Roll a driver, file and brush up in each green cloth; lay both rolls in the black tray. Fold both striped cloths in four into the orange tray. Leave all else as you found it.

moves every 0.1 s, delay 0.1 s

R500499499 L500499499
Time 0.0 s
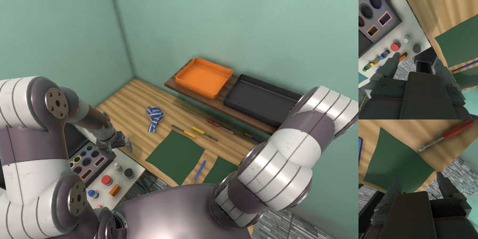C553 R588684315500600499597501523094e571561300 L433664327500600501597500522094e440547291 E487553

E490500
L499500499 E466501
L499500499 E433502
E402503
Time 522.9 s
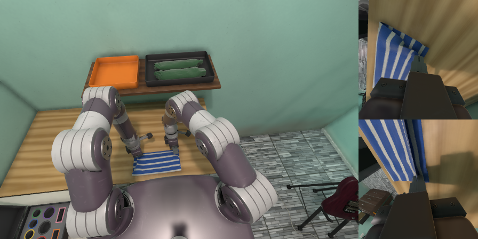C556 R497718337514592464490538592002e505602331 L444714334500600500457500590001e445588325 E494556

L499499500500484500500
L499498500501484501500
L500498500501484501500
L500499500500484500500
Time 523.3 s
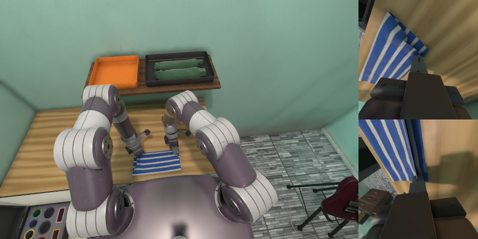C556 R497718337514592464490537592002e505602331 L444714334500600500436500577001e445587325 E494556

L499499500500484500500
L498499500500484500500
L499500499500484501500
L499500499500484501500
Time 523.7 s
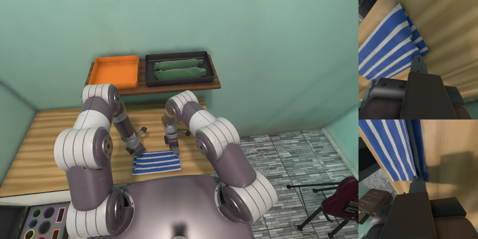C556 R497718337514592464490537592002e505602331 L444714335500600500420500560001e445587326 E494556

L499500499500484500500
L498500500500484500500
L498500499500484501500
L499501499500484501500
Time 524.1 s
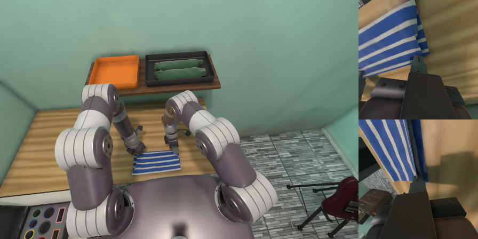C556 R497718337514592464490537592002e505602331 L443714335501600500408501538001e444588326 E494556

L499501499501484501500
L498500499501485501500
L498499499500490501500
L499499499
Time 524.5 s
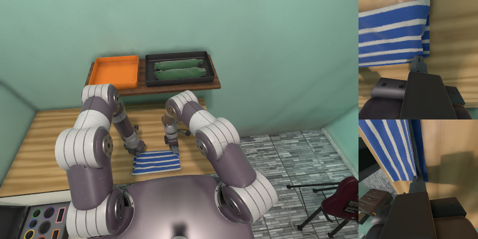C556 R496718337514592464490537592002e505602331 L443715335500600500401500517001e444588326 E494556

hold
hold
L501494496501499500500
L502488493501497500500
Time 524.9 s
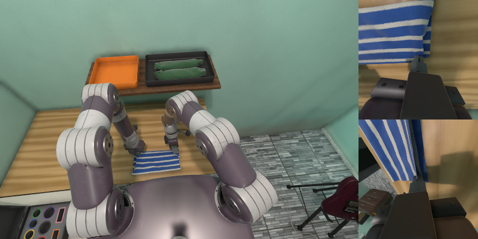C556 R496718337514592464490537592002e505602331 L443714335500600500401500515001e444587325 E494556

L502486492500496501500
L503487492500497501500
L503487491500497501500
L503486489
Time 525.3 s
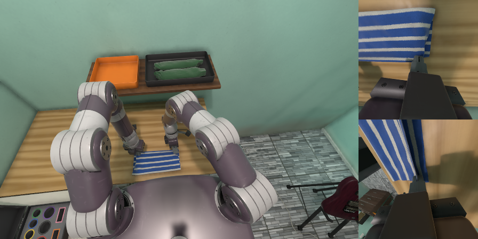C556 R497718337514592464490538592002e505602331 L444709333500600501401500510001e445581322 E494556

L503486488500498500500
L503487488500497500500
L501492492
L500497496
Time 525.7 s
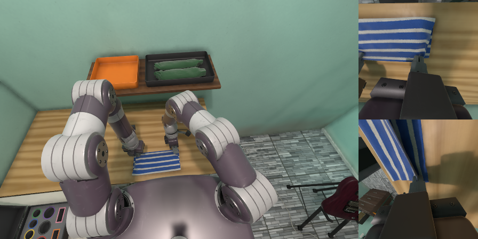C556 R497718337514592464490538592002e505602331 L445703329500600501400500507001e446577318 E494556

L500499498499500501500
hold
hold
hold
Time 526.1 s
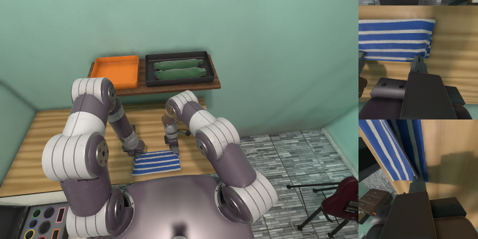C556 R497718337514592464490538592002e505602331 L446703329500600500400500507001e446576319 E494556

L499502500500500505500
L497506503499500509500
L497508505499500511500
L497508504499500512500
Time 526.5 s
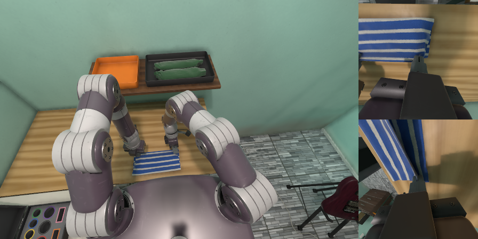C556 R497718337514592464490537592002e505602331 L445705330492600499401492506001e451578328 E494556

L497507503499500512500
L497507502499500511500
L496509503
L495510503
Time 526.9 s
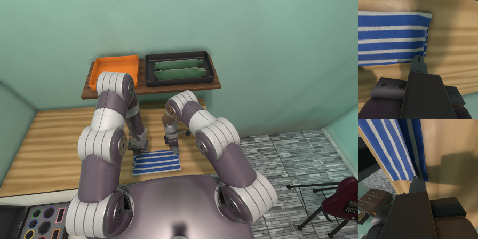C556 R496718337514592464490537592002e505602331 L444708332477597497403477507001e457583332 E494556

L495511504
L495510504
L497508503
L499507501
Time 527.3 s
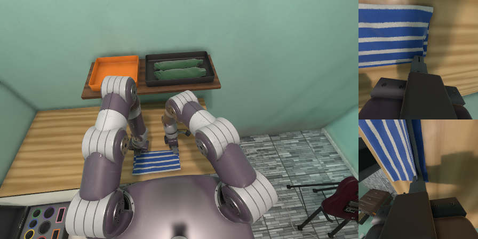C556 R496718337514592464490537592002e505602331 L443713334477597497403477507001e456588333 E494556

L500507500
L500507500
L500507500
L500506500
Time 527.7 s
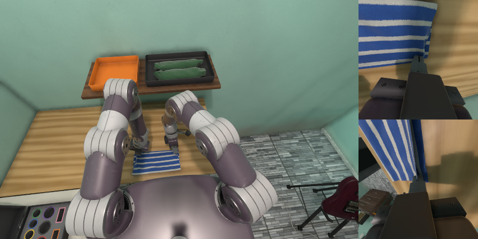C556 R496718337514592464490537592002e505602331 L443716335477597497403477507001e457591334 E494556

L500503499
hold
L499500499
hold
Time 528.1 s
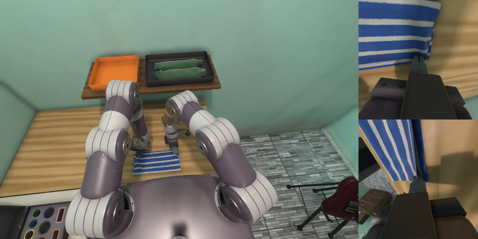C556 R496718337514592464490537592002e505602331 L443718335477597497403477507001e457592334 E494556

hold
hold
R501499499500500500507 L499500498500500501510
R501499499500500500514 L499500498500500501519
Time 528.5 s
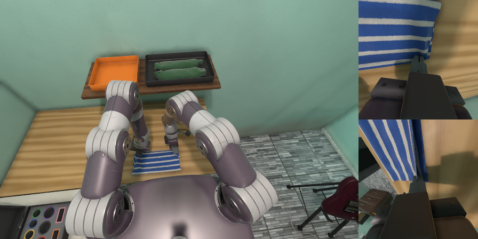C556 R497718337514592464490538592008e505602331 L443718335477597497403477507010e457592334 E494556

L499501499
L500501499500501501509
R501499500 L500500498
R501499501 L499499498500500500509
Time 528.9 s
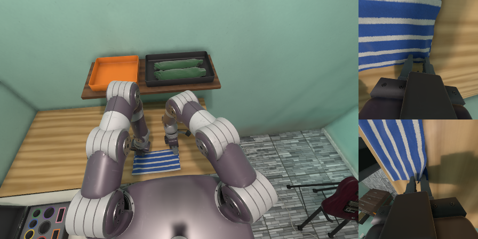C556 R497718337514592464491538592016e505602331 L443718335476597497403476507029e457593334 E494556

R500499502
R500500503
R500499506 L499500499
R499497510 L498499499
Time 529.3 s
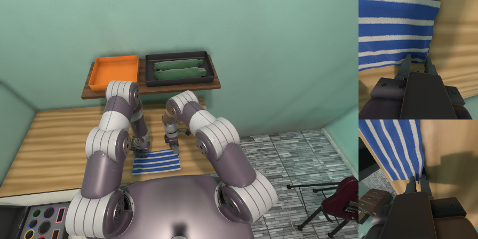C556 R497718339514592464490538592016e506603332 L442718335476597497403476507038e456593335 E494556

R499493511 L498494499
R499490510 L499489499
R499489509 L500486499
R500489508500500500503 L500486499501501500500
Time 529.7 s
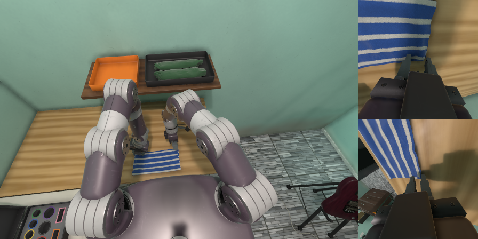C556 R496714344514592464490538592016e507602333 L442714336476597497403476507038e456589333 E494556

R504488505503500501500 L498487501503505498500
R508488500506500502504 L496489501506509496503
R509487498507500503500 L496489501507512495500
R510486497507500503503 L497489501507512494500
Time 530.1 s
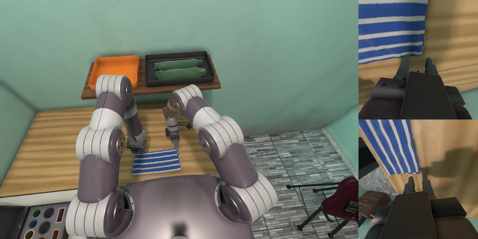C556 R498709345511595471490531595023e509594332 L441709337481598508404480517041e452583330 E494556

R510487498507501502500 L497489501507512494500
R510487499506501502504 L497490501507513494504
R509487499506500502500 L497490502507513494500
R509487498507500502503 L498489502506513495500
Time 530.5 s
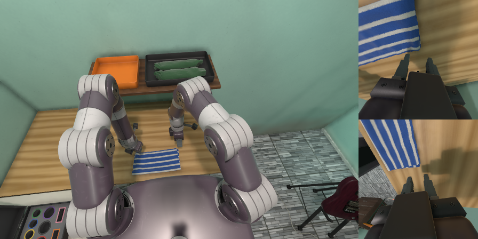C556 R503704345507598480489520597030e512584329 L439705338493598521407486534045e443579326 E494556

R509487498507500503500 L498490500502514498500
R510487498507500503504 L499491499499516501504
R510487498507501502500 L499491499498517502500
R510486498506501502503 L499491499497516502500
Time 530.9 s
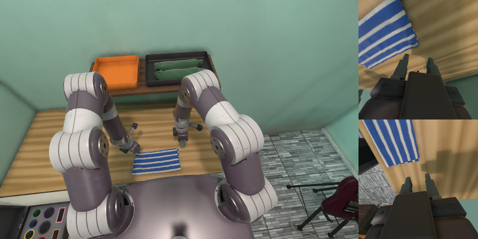C556 R506698344503600491489509599037e516576326 L438701338499598522417487555049e439575323 E494556

R510486498506500502500 L499492498497516503500
R509488499506500502500 L498492498498517503503
R506493499504500501500 L498492498498517502500
R502497499 L498492498497516502500
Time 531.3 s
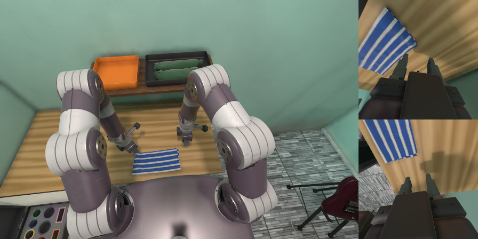C556 R510693344500600499489500599040e520570323 L437698338500598518435486574052e438572322 E494556

R500499499 L498492499497516503500
L499491499497517503504
L499491498497517502500
L499492498498516502500
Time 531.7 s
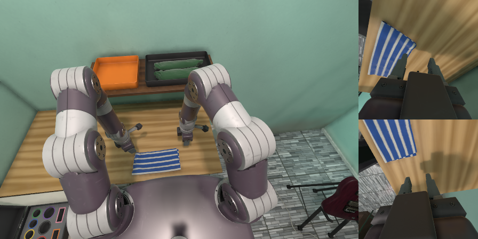C556 R510693344500600499489501599040e520570323 L436694337500599514457488589056e438568320 E494556

L498492499498516503500
L498492499497517503504
L498492498497517502500
L498492498498515502500
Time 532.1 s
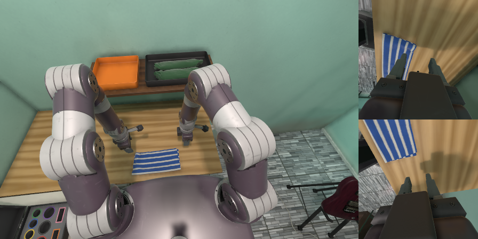C556 R510693344500600499489501599040e520570323 L435691337499599510481490598060e438565318 E494556

L499495498499509502500
hold
hold
hold
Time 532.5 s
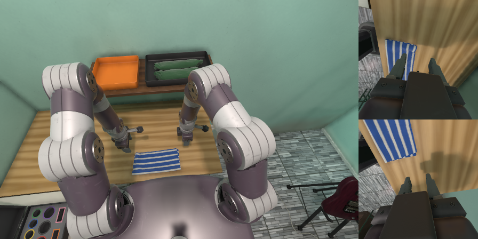C556 R510693344500600499489501599040e520570323 L435690337499600509490491599060e439564317 E494556

L506501498500507500500
L511503496500514501500
L513504495500517502500
L513504494500517502500
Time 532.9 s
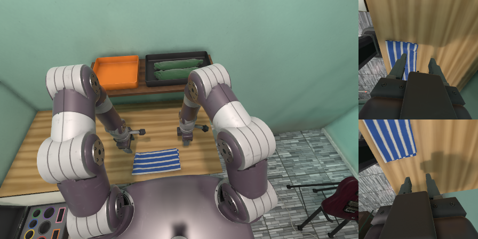C556 R510693344500600499489501599040e520570323 L439691336499600509507491599060e442566315 E494556

L512503494500516501500
L512504495500516501500
L512504495500517501500
L512504495500517501500
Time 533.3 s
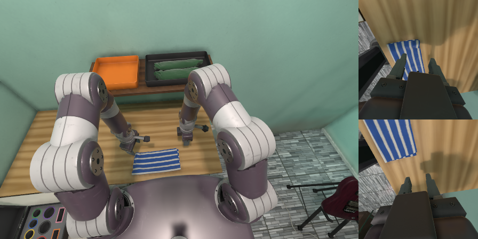C556 R510693344500600499489501599040e520570323 L444693334499600509533492594060e446568313 E494556

L512504495500516502500
L512503495501516502500
L512503494501517501500
L512504494500517501500
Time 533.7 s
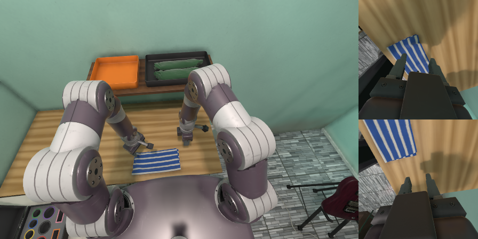C556 R510693344500600499489501599040e519570323 L449695332499599510556492583060e450570309 E494556

L513505495499517501500
L514506495498516500500
L514507494498516500500
L513507493498517500500
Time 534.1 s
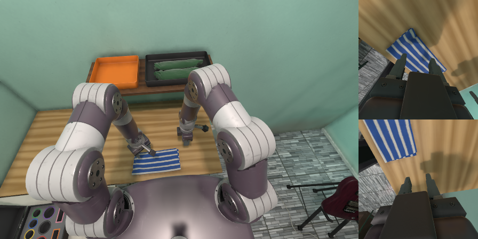C556 R510693344500600499489501599040e520570323 L455698330500600508575495566060e454572310 E494556

L514507493498517501500
L514507494498517501500
L513507494497517500500
L513507494497516500500
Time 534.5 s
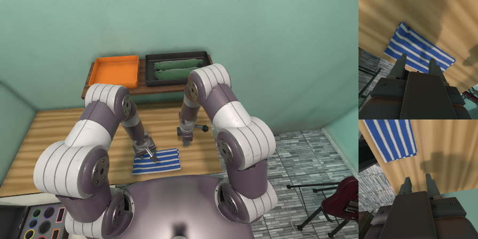C556 R510693344500600499489501599040e519570323 L461701328500600504590498544060e459575314 E494556

L514507494498516500500
L514506494498517500500
L513506494498517500500
L512506494498515500500
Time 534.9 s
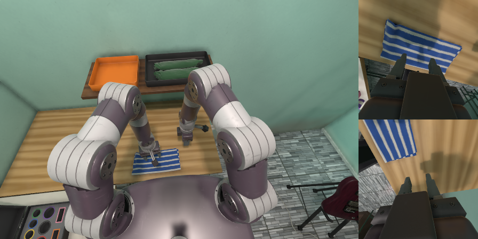C556 R510693344500600499489501599040e519570323 L467704326500600501598500519060e465578316 E494556

L507504496499509500500
L502501498500503500500
L500499499
hold
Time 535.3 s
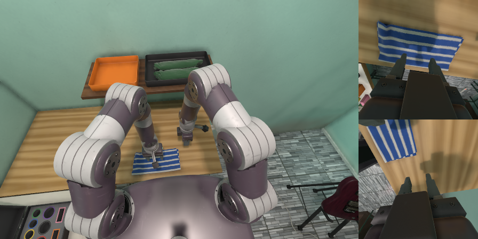C556 R510693344500600499489501599040e519570323 L469706325500600500599500511060e467579316 E494556

L500501499500500500497
L500510498
L500520498
L500523498
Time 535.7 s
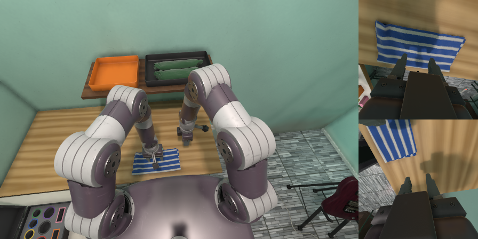C556 R510693344500600499489501599040e519570323 L469710324500600499599500511057e467584316 E494556

L499522498
L499515498
L500508499
L501505500
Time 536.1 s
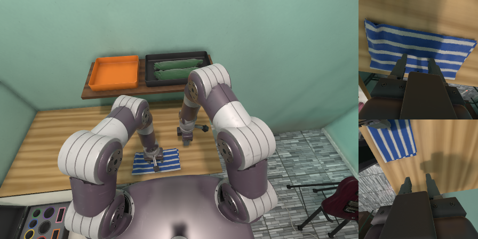C556 R510693344500600499489501599040e519570323 L469718324500600500599500511057e467591316 E494556

L500505499
L500505499
L500505500
hold
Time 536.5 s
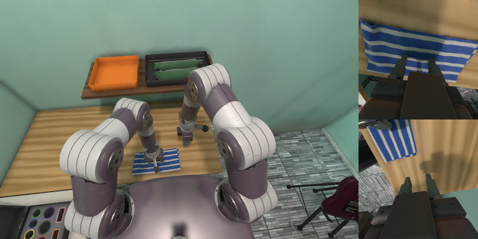C556 R510693344500600499489501599040e519570323 L469720324500600500599500511057e467593316 E494556

L500501500501500500497
hold
L500501499500500501500
L500501499
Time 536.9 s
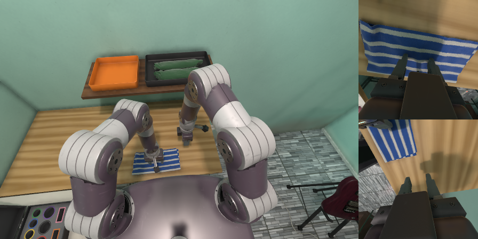C556 R510693344500600499489501599040e519570323 L469720324500600500599500511054e466594315 E494556

hold
hold
L500501499500500500503
hold
hold
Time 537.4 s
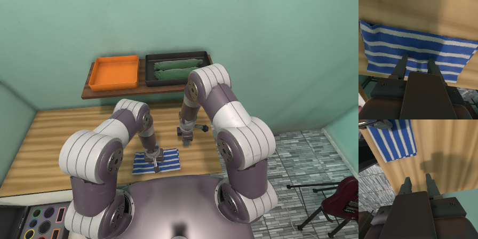C556 R510693344500600499489501599040e519570323 L469720324500600500599500511057e466594316 E494556

L500501499500500501494
hold
hold
hold
